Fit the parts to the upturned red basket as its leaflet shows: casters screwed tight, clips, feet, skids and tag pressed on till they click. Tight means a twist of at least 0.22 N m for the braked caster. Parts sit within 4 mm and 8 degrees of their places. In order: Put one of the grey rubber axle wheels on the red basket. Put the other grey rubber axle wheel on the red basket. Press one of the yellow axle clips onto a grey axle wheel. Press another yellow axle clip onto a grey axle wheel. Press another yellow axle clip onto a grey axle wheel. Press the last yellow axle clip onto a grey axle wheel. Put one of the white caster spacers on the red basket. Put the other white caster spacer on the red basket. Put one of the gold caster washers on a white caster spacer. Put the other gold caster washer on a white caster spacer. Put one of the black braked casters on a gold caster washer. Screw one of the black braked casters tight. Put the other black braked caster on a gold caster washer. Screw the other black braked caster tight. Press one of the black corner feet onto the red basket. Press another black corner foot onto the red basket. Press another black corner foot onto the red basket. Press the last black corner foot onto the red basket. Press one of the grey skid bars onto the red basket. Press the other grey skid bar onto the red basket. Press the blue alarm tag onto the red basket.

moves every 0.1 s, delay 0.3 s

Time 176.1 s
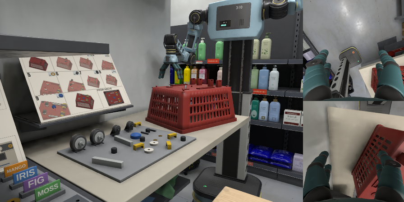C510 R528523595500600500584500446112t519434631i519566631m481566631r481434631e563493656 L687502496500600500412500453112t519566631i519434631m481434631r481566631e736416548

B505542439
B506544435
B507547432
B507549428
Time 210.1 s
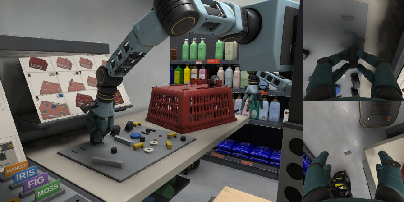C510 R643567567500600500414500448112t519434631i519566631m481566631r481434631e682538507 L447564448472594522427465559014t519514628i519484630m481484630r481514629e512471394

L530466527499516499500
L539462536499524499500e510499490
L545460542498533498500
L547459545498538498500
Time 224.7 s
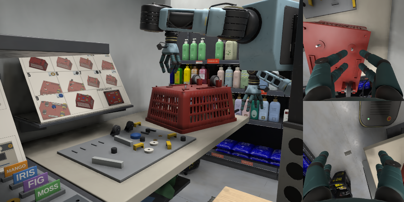C510 R643567567500600500414500448112t519434631i519566631m481566631r481434631e682537506 L518512537495600501433496574026t519521631i519479631m481479631r481521631e497463463

L462551465499494504500
L468557470500494503500
L476562477500495503500
L483564483500495503500
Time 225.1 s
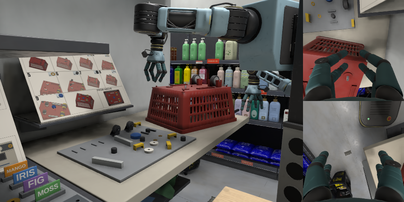C510 R643567567500600500414500448112t519434631i519566631m481566631r481434631e682537506 L499523523492600501428493569026t519521631i519479631m481479631r481521631e494467446

L491558489
L496550493500497502500
L499538497e500507508
Re499500500 L500528498e500506508
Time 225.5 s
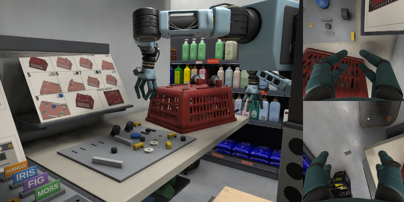C510 R643567567500600500414500449112t519434631i519566631m481566631r481434631e682537506 L489545514489599500424491564026t519521631i519479631m481479631r481521631e493473439

L501516500
L501507499
hold
hold
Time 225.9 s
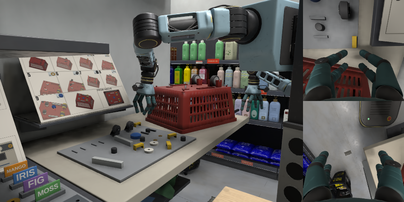C510 R643567567500600500414500448112t519434631i519566631m481566631r481434631e682538506 L487560512487599500422490562026t519521631i519479631m481479631r481521631e493477441

hold
L498505500
L496512499
L495518499
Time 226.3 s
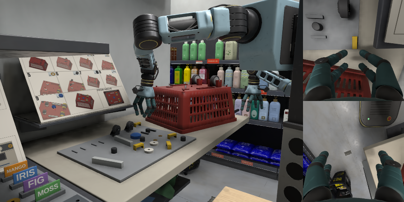C510 R643567567500600500414500448112t519434631i519566631m481566631r481434631e682537506 L487562512487599500422490562026t519521631i519479631m481479631r481521631e494478441

L495520499
L497519499
L499516499
L501510499
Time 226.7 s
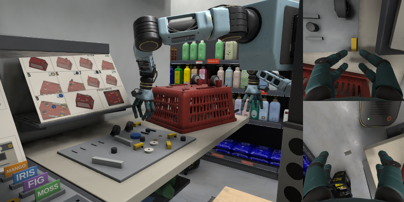C510 R643567567500600500414500448112t519434631i519566631m481566631r481434631e682537506 L486566512487599500422490562026t519521631i519479631m481479631r481521631e494479443

hold
hold
Lt500495500i500504500m500505500r500495500
hold
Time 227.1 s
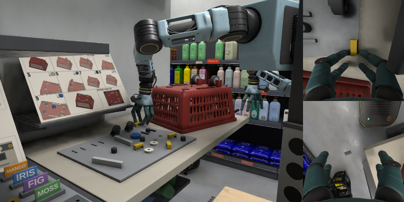C510 R643567567500600500414500448112t519434631i519566631m481566631r481434631e682537506 L485572512487599500422490562026t519521631i519479631m481479631r481521631e494481444

Lt500494500i500504500m500505500r500495500
Lt500494500i500504500m500505500r500495500
Lt500494500i500504500m500505500r500495500
Lt500494500i500504500m500505500r500495500
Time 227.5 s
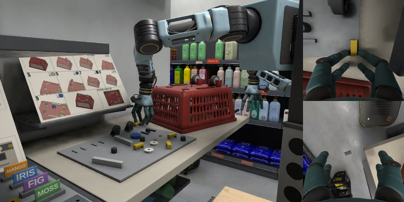C510 R643567567500600500414500448112t519434631i519566631m481566631r481434631e682537506 L485572512487599500422490562019t519517631i519482631m481482631r481517631e494481444

Lt500499500i500501500m500505500r500495500
Li500499500m500505500r500495500
Lm500505500r500495500
Lm500505500r500495500
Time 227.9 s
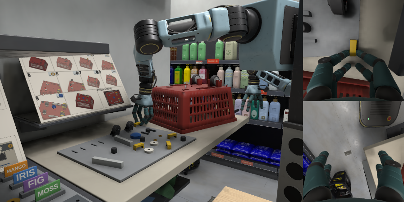C510 R643567567500600500414500448112t519434631i519566631m481566631r481434631e682537506 L485572512487599500422490562011t519512632i519484631m481487631r481512631e494481444

Lt500498499i500501499m500501499r500499499
Lt500487494i500518492m500516491r500484491
Lt500477488i500533482m500530479r500470479
Lt500472482i500541472m500537469r500463469
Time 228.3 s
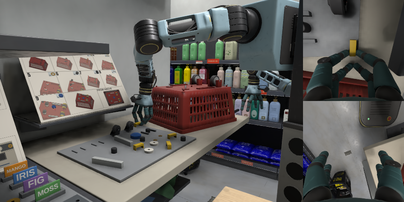C510 R643567567500600500414500448112t519434631i519566631m481566631r481434631e682537506 L485572512487599500422490562013t519512632i519483631m481492631r481507631e494481444

L501498500m500536470
L501493500t499474484
L501484500i500540472m500535471r500465471
L503472499500501500500
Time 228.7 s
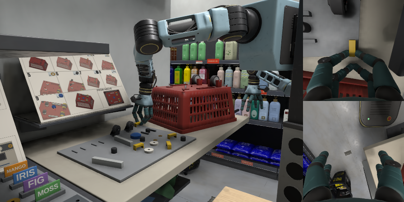C510 R643567567500600500414500448112t519434631i519566631m481566631r481434631e682537506 L485572512487599500422490562007t519508630i519485630m481495629r481504629e494481444

L507461499500502500500
L512450500499504499500
L518442501499506498500
L524435502498508498500e499480494
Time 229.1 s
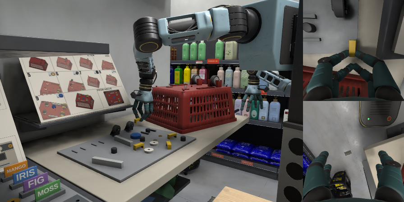C510 R643567567500600500414500448112t519434631i519566631m481566631r481434631e682537506 L485565512487599500423490563007t518508630i519485630m481495629r481504629e494480443

L529431502497509498500
L532432503497509498500
L533436503497509498500
L534445505497509498500
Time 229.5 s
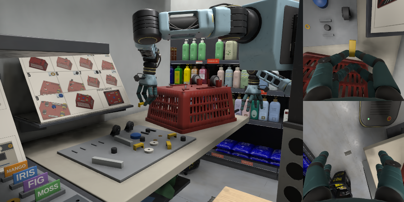C510 R643567567500600500414500448112t519434631i519566631m481566631r481434631e682537506 L492545513489599500427491568007t518508630i519485630m481495629r481504629e493474438

L535455509497508498500
L540468514498507498500
L544479518498506498500e502488531
L546494520498505498500
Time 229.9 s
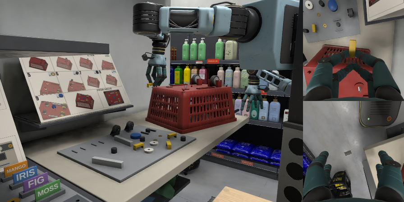C510 R643567567500600500414500448112t519434631i519566631m481566631r481434631e682536506 L503524514490599499435494576007t518508629i519485630m481495629r481504629e493468439

L545507520498505498500t501475485i499541471
L535514515
L522515509
L510510503
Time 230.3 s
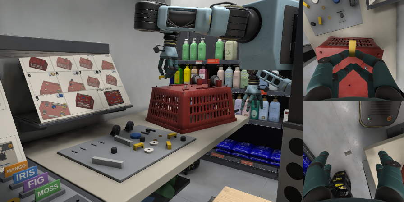C510 R643567567500600500414500448112t519434631i519566631m481566631r481434631e682537506 L518518520492600497441497580007t518508629i519485630m481495629r481504629e494464449

hold
hold
hold
hold
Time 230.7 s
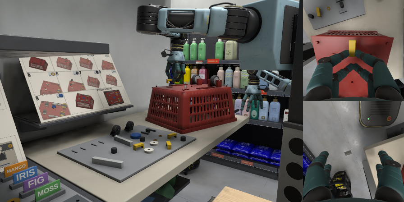C510 R643567567500600500414500448112t519434631i519566631m481566631r481434631e682537506 L525522524492600496442499582007t519508630i519485630m481495629r481504629e495465457

L500505500499500500500
L500510500498500499500
L500513500498500498500
L500513500498500498500
L500512500
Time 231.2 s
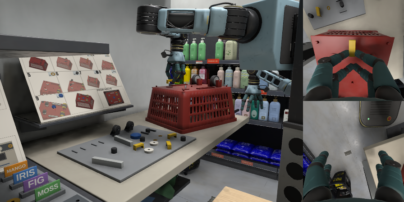C510 R643567567500600500414500448112t519434631i519566631m481566631r481434631e682537506 L525523524493600496442499582007t519508630i519485630m481495629r481504629e495466457

L500509500
L501505499
hold
hold
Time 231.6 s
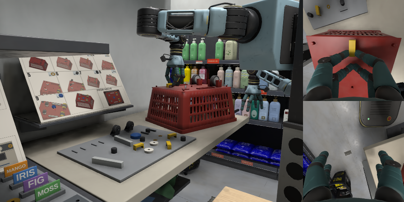C510 R643567567500600500414500448112t519434631i519566631m481566631r481434631e682537506 L525528524495600493442502582007t519508630i519485630m481495629r481504629e495468458

hold
Lt500481490i499533480m500528480r500472480
Lt500493497i500512495m500511495r500489495
Lt500501500i500499500m500499500r500501500
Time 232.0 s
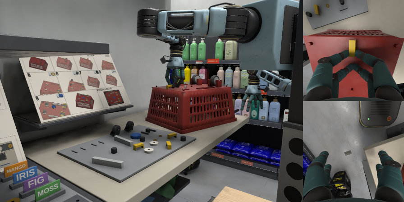C510 R643567567500600500414500448112t519434631i519566631m481566631r481434631e682537506 L525529524495600494442502582007t519508630i519485630m481495629r481504629e495468458

Lt500503500i500497500m500497500r500503500
Lt500505500i500495500m500495500r500505500
Lt500510500i500491500m500489500r500512500
Lt500509501m500489501r500512501
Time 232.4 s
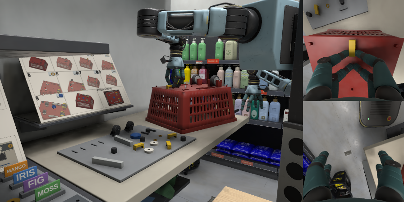C510 R643567567500600500414500448112t519434631i519566631m481566631r481434631e682537506 L525529524495600494442502582011t519510630i519483631m481493630r481506630e495468458

Li500498500m500491501r500510501
Li500503501m500494501
L501494499i500504500
L501487499500501500500t500507500i500497500m500492500r500508500
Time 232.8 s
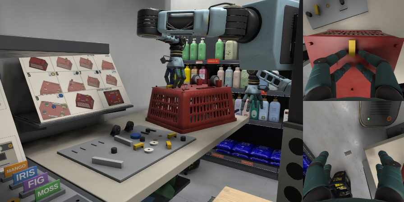C510 R643567567500600500414500448112t519434631i519566631m481566631r481434631e682537506 L525529524495600494442502582028t519519630i519475631m481484630r481516631e495468458

L500481498500507500500t500512500i500490500m500488500r500513500
L500479498501514500500m500489500
L500482497501525499500
L500487496501534499500r500503500
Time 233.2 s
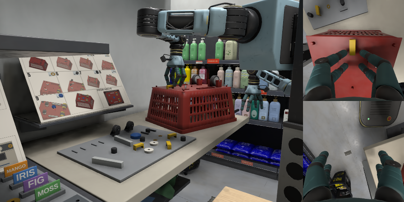C510 R643567567500600500414500448112t519434631i519566631m481566631r481434631e682537506 L525527524495600494443502582031t519524631i519477631m481478631r481522631e495468458

L499491496501540498500e499495492
L499494496501541498500
L499495496501542498500
L499495495501542498500
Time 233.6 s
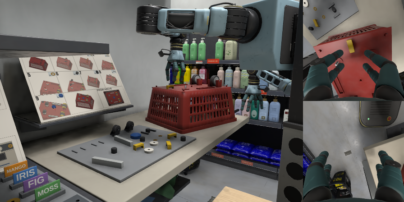C510 R643567567500600500414500448112t519434631i519566631m481566631r481434631e682537506 L525521523494600496472502596047t519532631i519469631m481469631r481532631e495466456

L499496494500542498500
L499496493500542498500
L498497493499542498500
L498497493499541498500
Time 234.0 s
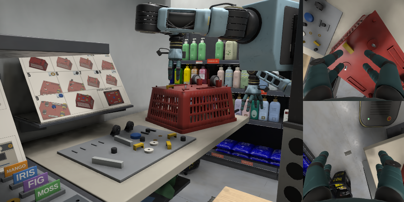C510 R643567567500600500414500449112t519434631i519566631m481566631r481434631e682537506 L524519522496600500522501597048t519532631i519468631m481468631r481532631e495465453

L498498492499537498500
L498498490499532498500
L497498487500521499500
L496498486
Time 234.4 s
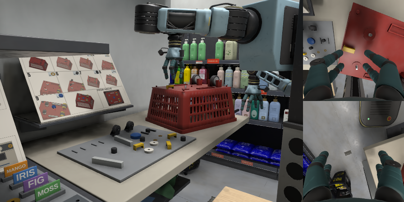C510 R643567567500600500414500448112t519434631i519566631m481566631r481434631e682537506 L524518520499600500567501574048t519532631i519468631m481468631r481532631e494466450

L498499489
L499499494
hold
hold
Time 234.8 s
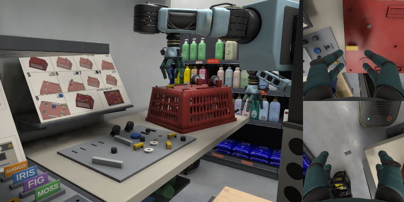C510 R643567567500600500414500448112t519434631i519566631m481566631r481434631e682537506 L522518516500600500583500557048t519532631i519468631m481468631r481532631e493467445

L501506500e500499501
L501513499e500499500
L501520499500499500500e500503501
L501522499
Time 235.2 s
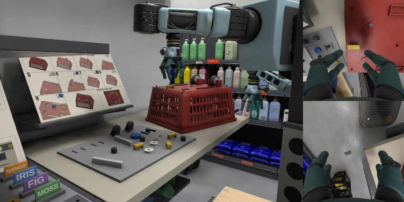C510 R643567567500600500414500448112t519434631i519566631m481566631r481434631e682537506 L522518515500600500582500557048t519532631i519468631m481468631r481532631e493467444

L501520499
L501516499
L501510499
hold
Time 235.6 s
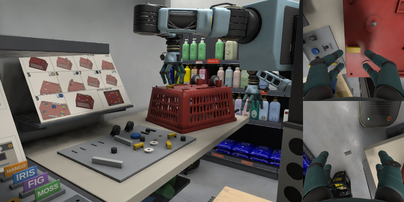C510 R643567567500600500414500448112t519434631i519566631m481566631r481434631e682537506 L522524515500600500582500557048t519532631i519468631m481468631r481532631e493468444

hold
L501500499t500494500i500506500m500506500r500494500
Lt500488500i500512500m500512500r500488500
Li500512500m500512500r500488500
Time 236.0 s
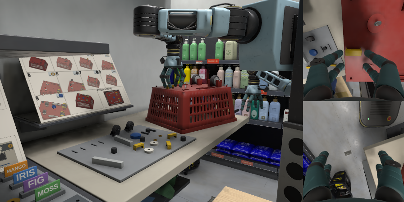C510 R643567567500600500414500448112t519434631i519566631m481566631r481434631e682537506 L522528515500600500582500557048t519532631i519468631m481468631r481532631e493469444

Lt500498499i500505499m500504499r500496499
Lt500489496i500519493m500516494r500484494
Lt500478491i500535483m500530485r500470485
Lt500470486i500542475m500538477r500462477
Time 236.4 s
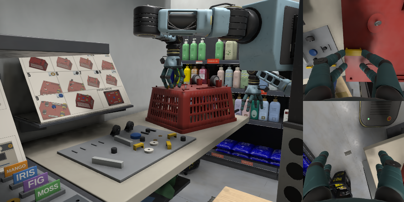C510 R643567567500600500414500448112t519434631i519566631m481566631r481434631e682537506 L522528515500600500582500557033t519524631i519475632m481478631r481522631e493469444

Li500541476m500527483r500473483
Lt499469486i500544474m500523485r500477485
Lt499470487
hold
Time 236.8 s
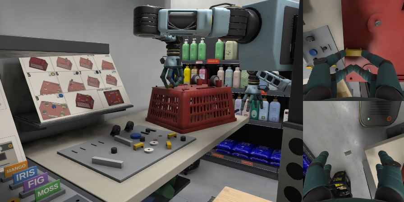C510 R643567567500600500414500448112t519434631i519566631m481566631r481434631e682537506 L522528515500600500582500557030t519523630i519477631m481495624r481505624e493469444

hold
L501494500
L503488501
L510481508
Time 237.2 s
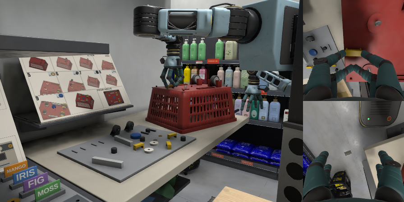C510 R643567567500600500414500448112t519434631i519566631m481566631r481434631e682537506 L522528515500600500582500557030t518523630i519477631m481495625r481505625e493469444

L519476517
L531471529
L540469538
L545471543500500501500
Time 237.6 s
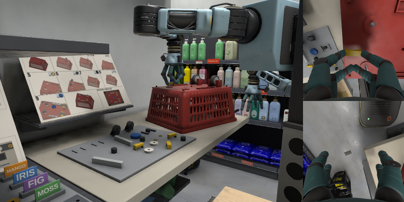C510 R643567567500600500414500448112t519434631i519566631m481566631r481434631e682537506 L524524516500600500582500557030t518523630i519477631m481495625r481505625e493468445

L545476543e522484558
L543484541
L541491539500500500500
L543497541
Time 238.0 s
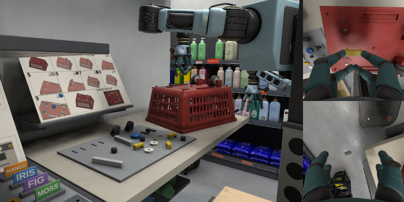C510 R643567567500600500414500449112t519434631i519566631m481566631r481434631e682537506 L537514530499600500582501557030t518523630i519477631m481495625r481505625e497464462

L546500544
L545502543
L540503537
L529505526i499545473
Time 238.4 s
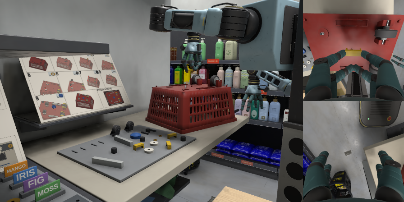C510 R643567567500600500414500448112t519434631i519566631m481566631r481434631e682537506 L552510544499600498582502557030t518522630i519477631m481495625r481505625e507460481

L518506516
L508505507
Li499545473
Li499545473
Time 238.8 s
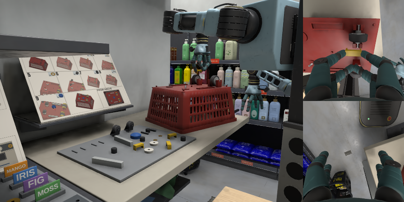C510 R643567567500600500414500448112t519434631i519566631m481566631r481434631e682537506 L566512557499600498582502557030t518522630i519477631m481495625r481505625e520460495

Lt501471488i499545473
Li499545473
Li498545473
Lt500471487i498545473
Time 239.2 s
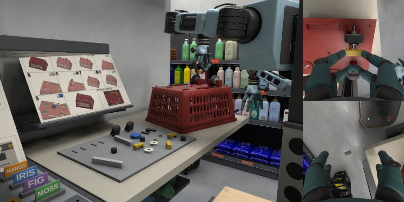C510 R643567567500600500414500448112t519434631i519566631m481566631r481434631e682537506 L567513558499600499582501557030t518522630i519477631m481495625r481505625e523461496

Li498545473
L499499498i498545473
Li498545473
Li498545473
Li498545473
Li498545473
Li498545473
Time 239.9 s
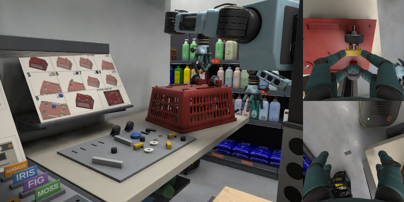C510 R643567567500600500414500448112t519434631i519566631m481566631r481434631e682537506 L567513558499600499582501557030t519523630i519477631m481495625r481505625e522461496

L500503499i498545473
L500509499i498545473
L500514498i498545473
L500515498500501501500i498545473
L500514498i498545473
L501512498i498545472
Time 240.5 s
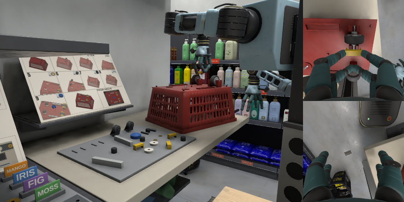C510 R643567567500600500414500448112t519434631i519566631m481566631r481434631e682537506 L567514558499600499582501557030t519523630i519477631m481495625r481505625e522462496

L500511499i498545472
L500510499i498545473
L500510499i498545473
L500509498i498545472
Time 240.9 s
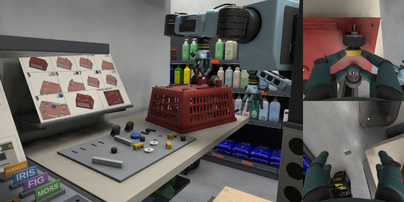C510 R643567567500600500414500448112t519434631i519566631m481566631r481434631e682537506 L567519558498600499582502557030t519523630i519477631m481495625r481505625e522464497

L499508498i498545473
L499507499i498545473
L499504499i498545473
L499499499t500471488i498545473
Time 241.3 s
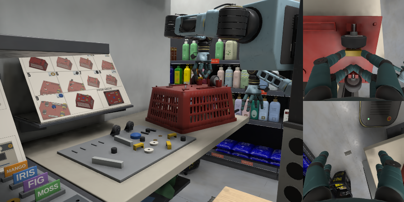C510 R643567567500600500414500448112t519434631i519566631m481566631r481434631e682537506 L567522558498600500582502557030t519523630i519477631m481495625r481505625e522465497

L499497499i498545473
Li498545473
Li498545472
Li498545472
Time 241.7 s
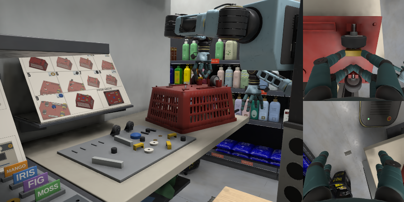C510 R643567567500600500414500448112t519434631i519566631m481566631r481434631e682537506 L567522558498600500582502557030t519523630i519477631m481495625r481505625e522465497

Li498545472
Li498545472
Lt500484495i499526490m500512493r500488493
Lt500500499i500499500m500501500r500501500
Lt500502500i500498500m500498500r500502500
Lt500504500i500496500m500496500r500504500
Lt500508501i500492500m500484503r500514503
Lt500510500i500492499m500481504r500518504
